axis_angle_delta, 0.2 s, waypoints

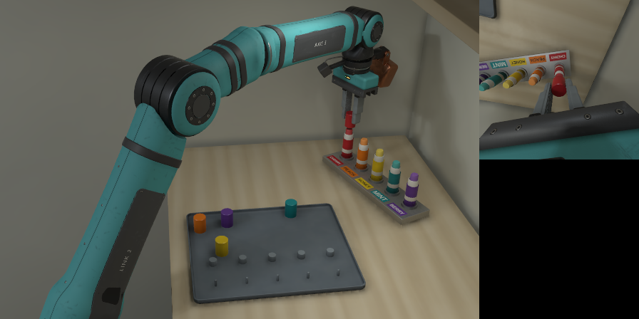R 591 706 136, 0 0 -100, -64 77 0, 26. Camera 486 -692 823, -10 86 -51, 99 12 0

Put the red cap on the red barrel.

position: 0.0 0.1 -0.4; gripper: 0.0
